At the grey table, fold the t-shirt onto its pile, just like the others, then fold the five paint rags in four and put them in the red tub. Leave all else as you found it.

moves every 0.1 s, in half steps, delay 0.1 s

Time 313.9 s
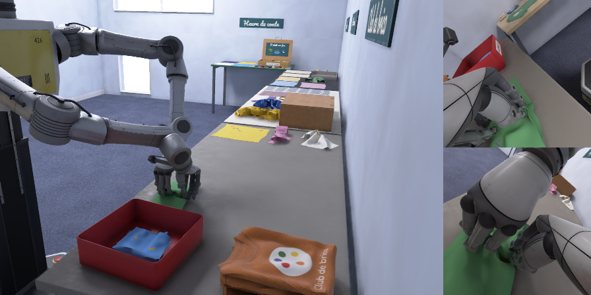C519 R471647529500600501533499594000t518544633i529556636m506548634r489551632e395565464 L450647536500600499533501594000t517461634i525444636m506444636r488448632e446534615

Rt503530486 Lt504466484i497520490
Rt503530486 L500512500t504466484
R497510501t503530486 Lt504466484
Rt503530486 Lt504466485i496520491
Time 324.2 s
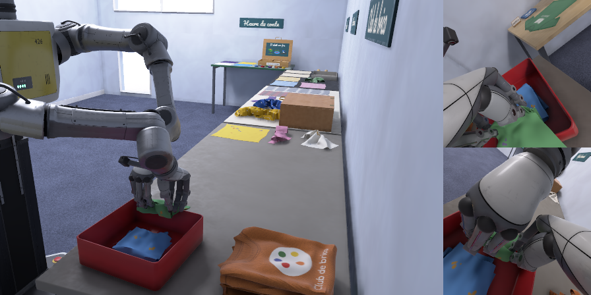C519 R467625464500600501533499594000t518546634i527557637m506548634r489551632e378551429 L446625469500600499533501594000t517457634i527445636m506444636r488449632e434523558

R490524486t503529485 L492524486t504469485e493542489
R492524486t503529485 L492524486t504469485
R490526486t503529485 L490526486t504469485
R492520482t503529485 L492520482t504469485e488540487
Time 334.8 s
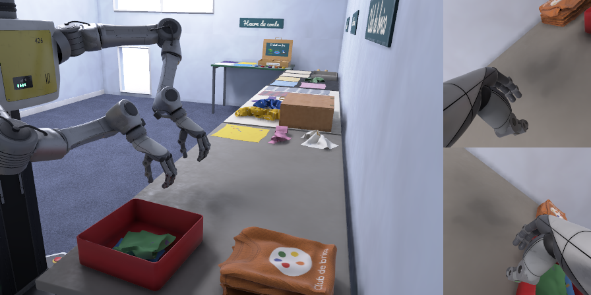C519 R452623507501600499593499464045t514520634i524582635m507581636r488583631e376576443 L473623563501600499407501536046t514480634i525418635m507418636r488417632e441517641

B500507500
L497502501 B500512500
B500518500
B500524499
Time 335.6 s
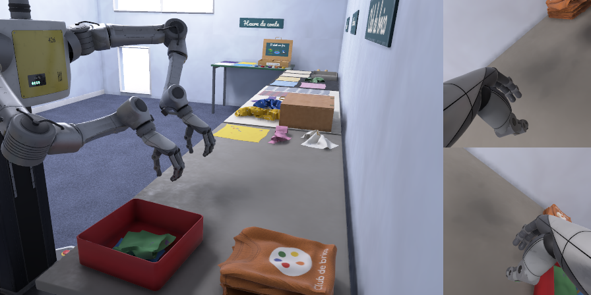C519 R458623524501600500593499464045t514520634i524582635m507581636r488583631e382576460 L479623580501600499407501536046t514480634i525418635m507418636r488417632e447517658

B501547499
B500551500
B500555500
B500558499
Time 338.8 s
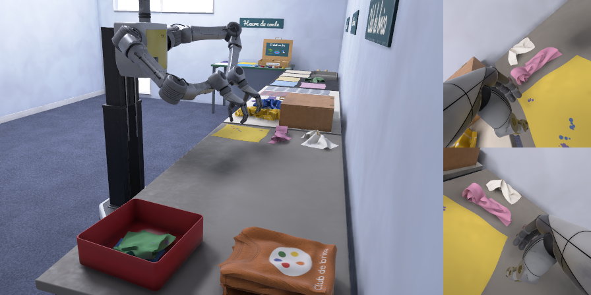C519 R522623705501600499593499462045t514520634i524582635m507581636r488583631e445576641 L545623760501600499407501538046t514480634i525418635m507418636r488417632e514517838

B500507500
hold
hold
hold
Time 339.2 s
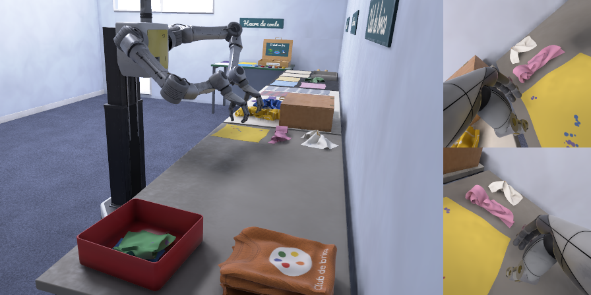C519 R523623706501600499593499462045t514520634i524582635m507581636r488583631e446576643 L545623762501600499407501538046t514480634i525418635m507418636r488417632e514517840

hold
hold
R494520504 L492520505
R488540508500498500500 L484540509500498500500
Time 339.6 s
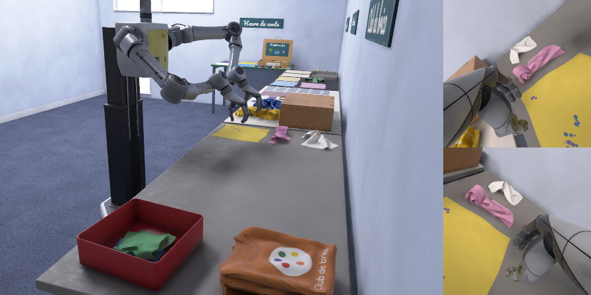C519 R523625707501600499593499462045t514520634i524582635m507581636r488583631e446577644 L545625762501600499407501538046t514480634i525418635m507418636r488417632e514519840

R486548510 L482548508
R486548508500498500500 L482546508501498498500
R486548510e495512507 L481548510501496498500e502534494
R486548510500498500500e491516507 L481548510e502532494
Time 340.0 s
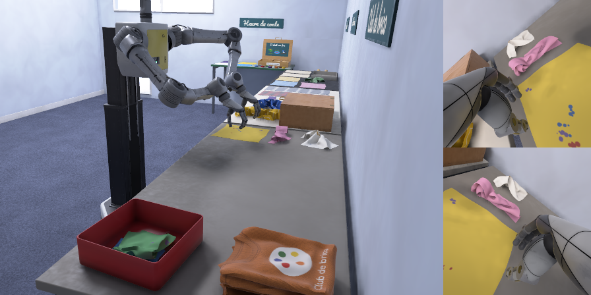C519 R520635709501600499593499464045t514520634i524582635m507581636r488583631e443581646 L541635764501600500407501536046t514480634i525418635m507418636r488417632e514527840

R492544505501498498500e490518509 L489546507
R496542500 L493542502
R498532499 L498532499
R496524499 L498522499
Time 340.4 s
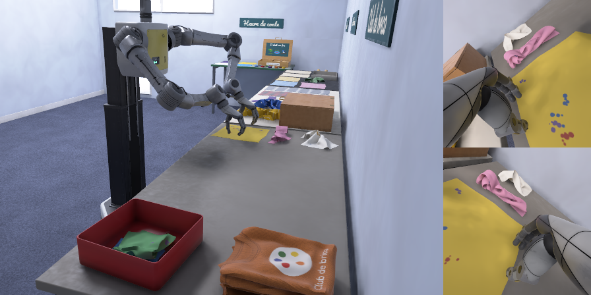C519 R519643709501600499594499465045t514520634i524582635m507581636r488583631e442585647 L540643765501600500406501535046t514480634i525418635m507418636r488417632e514533840

R498518499 L498516499
R498516499 L496516499
R498516499 L498518499
R498518499 L498516499
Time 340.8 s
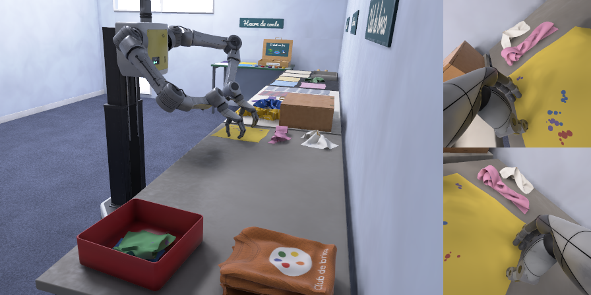C519 R519646709501600499594499465045t514520634i524582635m507581636r488583631e440586648 L540647765501600500407501536046t514480634i525418635m507418636r488417632e514537839

L498510499
R496508499
hold
Rm499501500
Lt500499500
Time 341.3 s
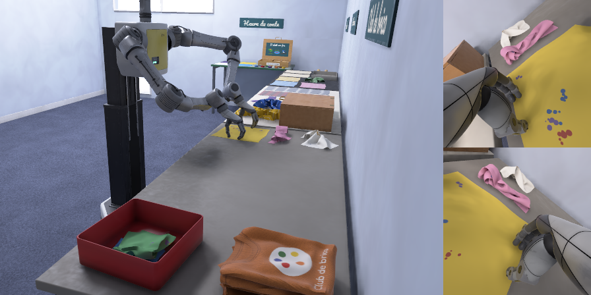C519 R519647709501600500594499465045t514520634i524582635m507581635r488583631e440587649 L540647765501600500407501536046t513481634i525418635m507418635r488417632e514538839

hold
Rt500502500i500499500m500498500r500499500 Lt500497500i500501500m500502500r500502500
Rt501504500i500496500m500495500r500495500 Lt501495500i500505500m500505500r500506500
R499508497
Rt501504500i500496500m500495500r500495500 Li500505500m500505500r500506500
Rt501504500i500496500m500495500r500495500 L500508500t501496500i500505500m500505500r500506500
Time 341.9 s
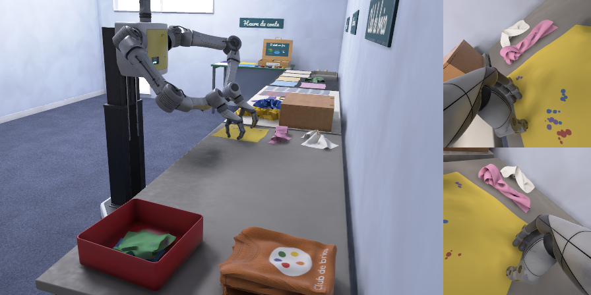C519 R519647709501600500594499465040t514522634i524578635m506577635r488578631e440587648 L540647765501600500407501536040t514479634i525423635m507423635r488423632e514538839

Ri500496500m500495500r500495500 Lt501496500i500505500m500505500r500506500
Rt501504500i500496500m500495500r500495500 Lt501495500i500505500m500505500r500506500
Rt501504500i500496500m500495500r500495500 Lt501495500i500505500m500505500r500506500
Rt501505500i500496500m500495500r500495500 Lt501495500i500505500m500505500r500506500
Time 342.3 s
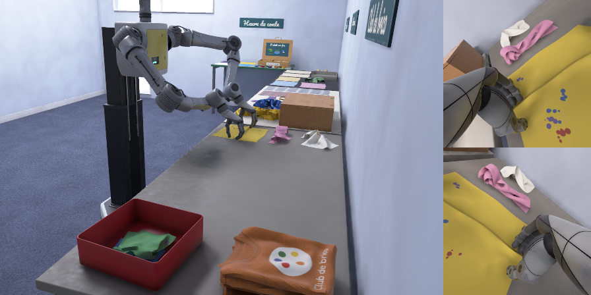C519 R519647709501600500594499465032t514523634i524573635m506571635r489572631e440587649 L540647765501600500407501536032t514477634i525429635m507429635r488431632e514538839

Rt501505500i500496500m500495500r500495500 Lt501494500i500505500m500505500r500506500
Rt501505500i500496500m500495500r500495500 Lt501494500i500505500m500505500r500506500
Rt501505500i500496500m500495500r500495500 Lt501494500i500505500m500505500r500506499
Rt501505500i500496500m500495500r500495500 Lt501494500i500505500m500505500r500506499
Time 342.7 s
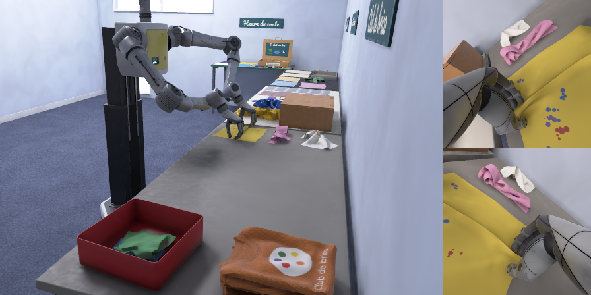C519 R519647709501600500594499465023t515527634i524568635m506565635r489565631e440587649 L540647765501600500407501536021t515473634i525435635m507435635r488439632e514538839

Rt501506500i500496500m500495500r500495500 Lt501493500i500505500m500505500r500506500
Rt501506500i500496500m500495500r500495500 Lt501493500i500505500m500505500
Rt501506500i500496500m500495500r500495500 Lt501493500i500506500m500505500r500505500
Rt501506500i500495500m500495500r500495500 Lt501493500i500506500m500505500
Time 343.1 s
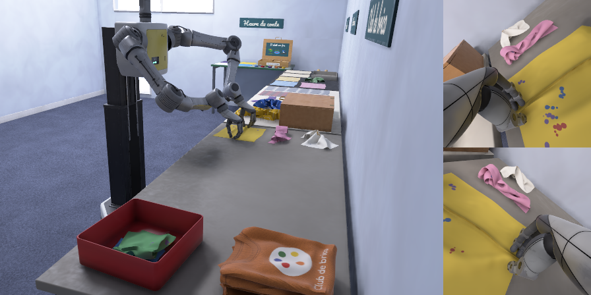C519 R519647709501600500594499465012t516532634i524563635m506558635r489559631e440587649 L540647765501600500407501536010t515468635i525441636m507442635r488445632e514538839

Rt501505500i500495500m500495500r500495500 Lt501492500i500506499m500505500
Rt501506500i500495500m500495500r500495500 Lt501496499r500501500
Rt500502500i500495500 Lt502483495i498508497m499505498
Ri500494499m500499499 Lt503472489i496513494m499507496
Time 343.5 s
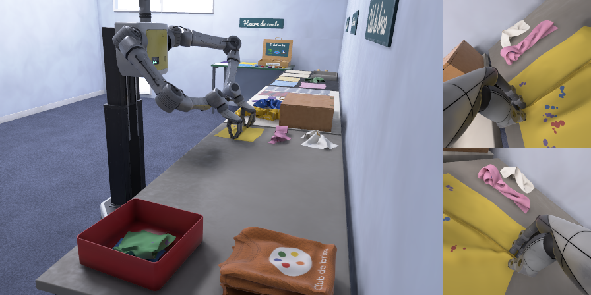C519 R519647709501600500594499465004t516535635i525558636m506554636r489552632e440587649 L540647765501600500407501535001t516464635i525447635m507446636r488448631e514538839

Ri500494499 Lt505464484i495517491m499509494
Rt502516495i499494497m500495497 Lt504465485i495517492
Rt503528490i497489495m499490496 Lt504466485m500508496
Rt504536485i496485492m499488494 Lt504467485
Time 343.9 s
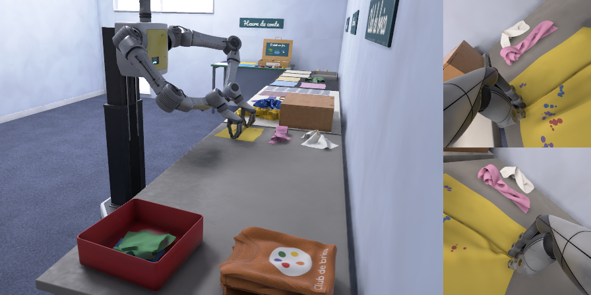C519 R519647709501600500594499465001t516536635i525552635m506555636r489551631e440587649 L540647764501600499407501536000t517460634i524447635m506448634r488448631e514538839

Rt504534485m499488494 Lt504467485i495519491m499509496
R499510497t504534485 Lt504466485
Rt504533485 L499510502t504466484
R500508496t504533485 Lt504466484m500509495
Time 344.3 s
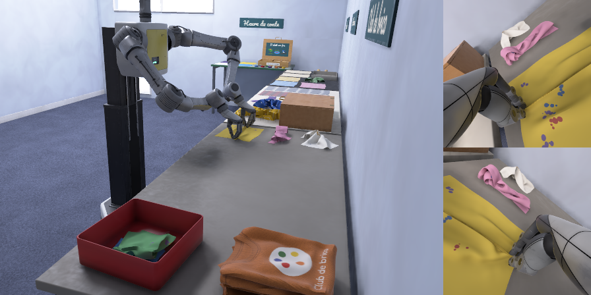C519 R519647710502600500594498465000t517539634i523554635m504553635r489551631e440587649 L540647764501600499407502536000t517460635i526449635m505449635r488448631e514538839

Rt504533485 Lt504466484
R501508496t504533485 Lt504466484
Rt504533485 L499510502t504466484
Rt504532485 L502510501t504466484
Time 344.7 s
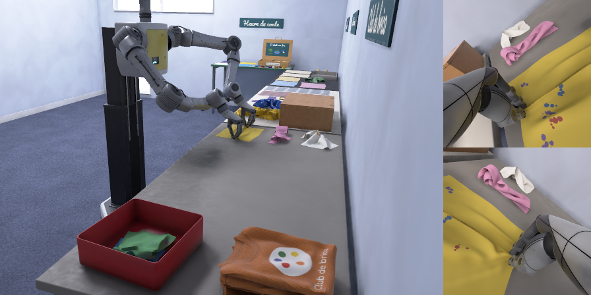C519 R520647709502600500594498465000t517539634i523554635m504552635r489551631e440587649 L540647764501600499407502536000t517460634i526449635m506449635r488448631e514538839

Rt504532485 Lt504466484
R500508496t504532485 Lt504466484
Rt504532485 Lt504466484
R501508496t504532486 Lt504466484
Rt504532486 Lt504466484
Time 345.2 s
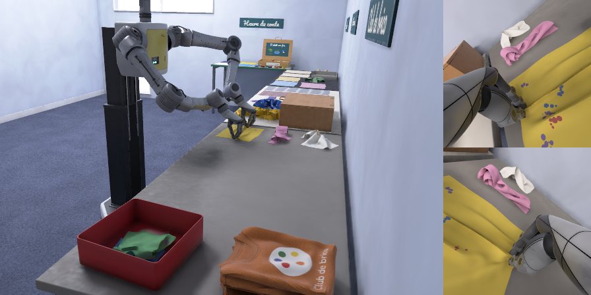C519 R520647709502600500594498465000t517540634i523554635m504552635r489551631e440587649 L541647764501600499407501536000t517460634i526449635m506449635r488448631e514538839

Rt504532485 Lt504466484
Rt504532485 Lt504466484
Rt504532485 Lt504466484
Rt504532485 Lt504466484
Rt504532485 Lt504466484
Rt504532485 Lt504466484
Rt504532485 Lt504466484
Rt504532485 Lt504466484
Rt504532485 Lt504466484
Rt504532485 L501508503t504466484
R497500497t504532485 L501500503t504466484
R497492497t504532485 L500494500t504466484e504484495
R499486497t504532485 L500486500t504466484
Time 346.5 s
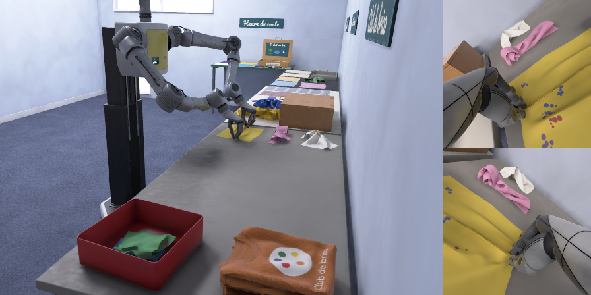C519 R520647709501600500594499465000t517540634i523554635m504552635r489551631e441587648 L541647764501600499407501535000t517460634i526449635m506449635r488448631e514537838

R496482499t504532486m501490495e509484493 L497480501t504466484
R496480500t504532486 L497480503t504466484
R498478499t504532485 L497478501t504466484
R499468497t504532485i498482491 L496470499t504466484
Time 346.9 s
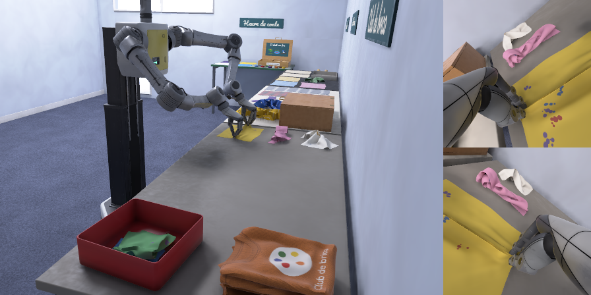C519 R520643709502600500594498465000t517540634i523555635m503551635r488550631e441585647 L541643765501600499406501535000t517460634i526449635m506449635r488448631e514534839

R498458499t504532485 L498458499t504466484
R498454499t504532485 L498452499t504466484e500454504
R498452499t504532485 L498452499t504466484e501452503
R498452499t504532485 L498452499t504466484e499454504
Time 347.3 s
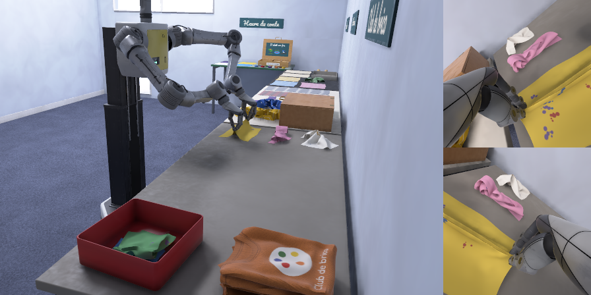C519 R520634709502600500594498465000t517541634i523555635m503551635r488550631e443581645 L541634765501600499407502535000t517460634i526449635m506449635r488448631e514525841

R498452499t504532485 L499452497t504466484
R497454501t504532485e515472493 L497452497t504466484
R500450500t504532485e517466494 L499450497t504466484
R503450497t504532485 L499452497t504466484e493464512
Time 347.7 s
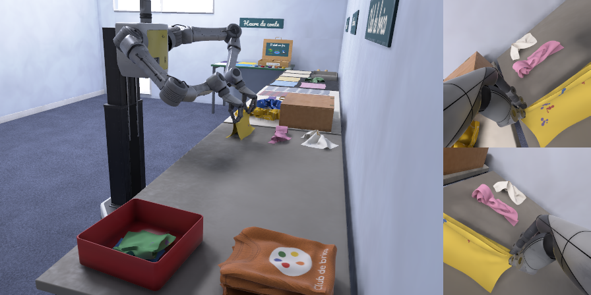C519 R520624709502600500594498465000t517541634i522555635m503551635r488550631e445578644 L541624764501600499406502535000t517460634i526449635m506449635r488448631e513519843

R508450495500498500500t504532485 L503450497500498500500t504466484e491476514
R511450493t504532485 L507448494500496500500t504466484e492472510
R513450494499498502500t504532485 L508450495t504466484
R515456495t504532485 L513456494t504466484
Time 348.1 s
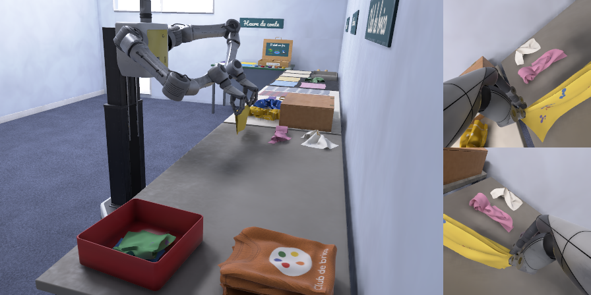C519 R523612708502600500594498466000t517541634i522555635m503551635r488550631e450570642 L543612764501600499406502534000t517460634i526449635m506449635r488448631e511511846

R519462494500498500500t504532485 L517462496t504466484
R521466495t504532485 L520466497t504466484
R519468496t504532485 L519470496t504466484
R510482497t504532485 L510480495t504466484
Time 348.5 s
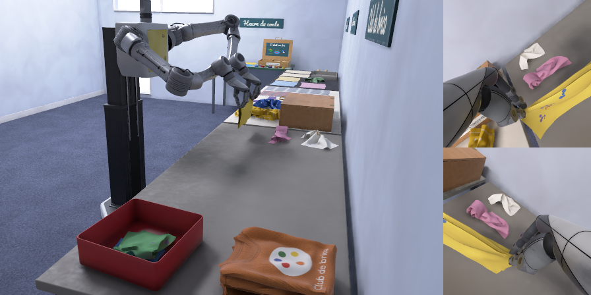C519 R527604708501600500594499467000t517541634i522555635m503551635r488550631e453565643 L547604763501600499406501534000t517460634i526449635m506449635r488448631e510505846

R503494499t504532485 Lt504466484
Rt504532485 L498500499t504466484
Rt504532485 Lt504466484
Rt504532485 Lt504466484
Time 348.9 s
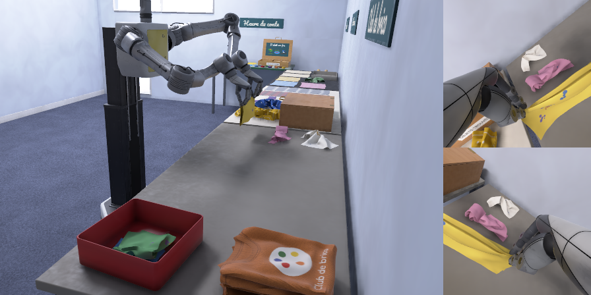C519 R528602707501600499594499467000t517541634i522555635m503551635r488550631e453565643 L548602763501600499406501534000t517460634i526449635m506449635r488448631e510505846

Rt504532485 Lt504466484
R496502499t504532485 Lt504466484
R497502497t504532485 L497502497t504466484
R497502497t504532485 Lt504466484
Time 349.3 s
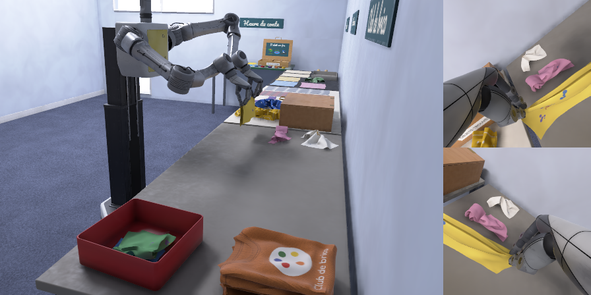C519 R528602707501600499594499467000t517541634i522555635m503551635r488550631e453565643 L548602763501600499406501534000t517460634i526449635m506449635r488448631e510505846

Rt504532485 Lt504466484
Rt504532485 Lt504466484
Rt504532485 Lt504466484
Rt504532485 Lt504466484
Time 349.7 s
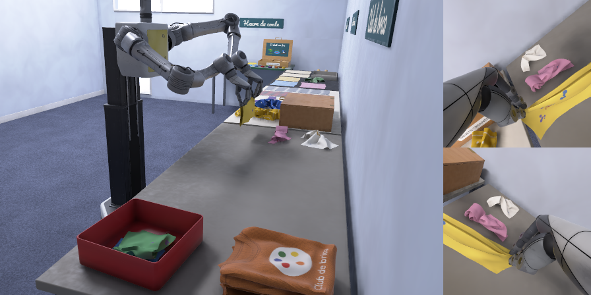C519 R528602707501600499594499467000t517541634i522555635m503551635r488550631e453565643 L548602762501600499406501534000t517460634i526449635m506449635r488448631e510505846

Rt504532485 Lt504466484
Rt504532485 Lt504466484
Rt504532485 Lt504466484
Rt504532485 Lt504466484
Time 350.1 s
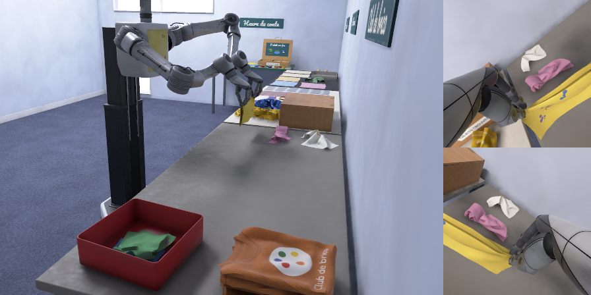C519 R528602707501600499594499467000t517541634i522555635m503551635r488550631e453565643 L548602762501600499406501534000t517460634i526449635m506449635r488448631e510505846

Rt504532485 Lt504466484
Rt504532485 Lt504466484
Rt504532485 Lt504466484
Rt504532485 Lt504466484
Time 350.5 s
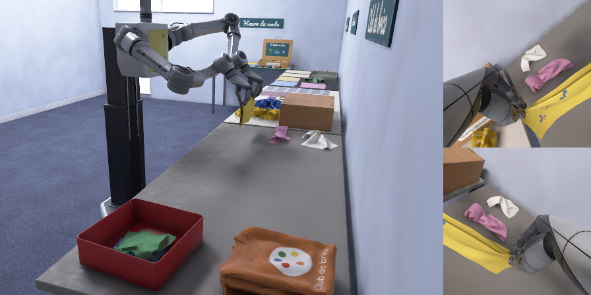C519 R528602707501600499594499467000t517541634i522555635m503551635r488550631e453565643 L548602762501600499406501534000t517460634i526449635m506449635r488448631e510505846

Rt504532485 Lt504466484
Rt504532485 Lt504466484
Rt504532485 Lt504466484
Rt504532485 Lt504466484
Rt504532485 Lt504466484
Rt504532485 Lt504466484
Rt504532485 Lt504466484
Rt504532485 Lt504466484 B500498500
Rt504532485 Lt504466484 B500494500
Rt504532485 Lt504466484 B500488500
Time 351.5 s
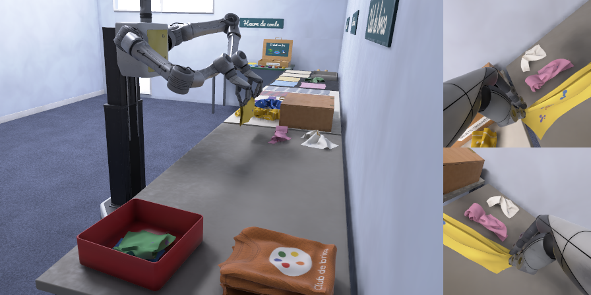C519 R528602707501600499594499467000t517541634i522555635m503551635r488550631e453565643 L548602762501600499406501534000t517460634i526449635m506449635r488448631e510505846

Rt504532485 Lt504466484 B500482500
Rt504532485 Lt504466484 B500477501
Rt504532485 Lt504466484 B500472501
Rt504532485 Lt504466484 B500467501
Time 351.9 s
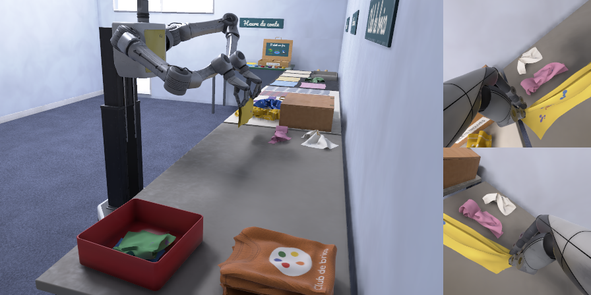C519 R525602697501600499594499467000t517541634i522555635m503551635r488550631e449565633 L544602753501600499406501534000t517460634i526449635m506449635r488448631e506505836

Rt504532485 Lt504466484 B500462500
Rt504532485 Lt504466484 B500457500
Rt504532485 Lt504466484 B500452501
Rt504532485 Lt504466484 B500448501
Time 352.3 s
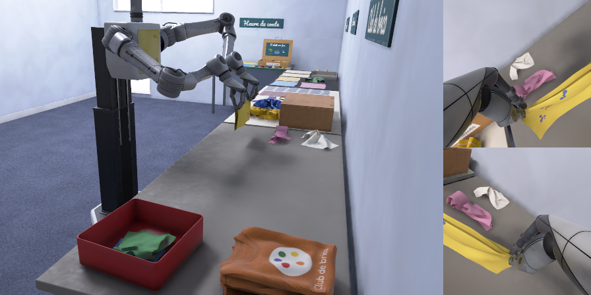C519 R520602683501600499594499467000t517541634i522555635m503551635r488550631e445565621 L539602739501600499406501534000t517460634i526449635m506449635r488448631e502505824

Rt504532485 Lt504466484 B500444501
Rt504532485 Lt504466484 B500440501
Rt504532485 Lt504466484 B500437501
Rt504532485 Lt504466484 B500435501
